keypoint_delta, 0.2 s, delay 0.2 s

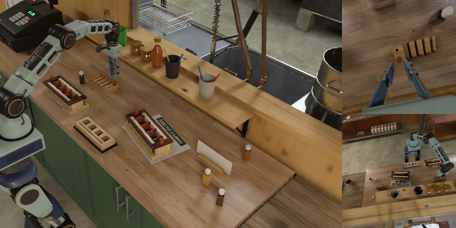R -276 1084 1754, 0 100 -1, -69 0 73, 33. Base. Camera 2103, 3 61 79, 100 -4 0

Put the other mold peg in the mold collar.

R500506500500500500500500500 B500500500
